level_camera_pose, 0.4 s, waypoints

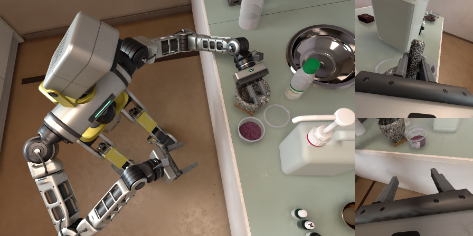R -69 859 203, 73 53 44, 52 0 -86, 77. L 200 831 391, 34 33 -88, -93 0 -36, 26. Camera 968, -11 92 37, 99 12 0
R483715301573553544552500414077 L550708348534533412407500464026

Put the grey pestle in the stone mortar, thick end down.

L550708348534533412407500464000
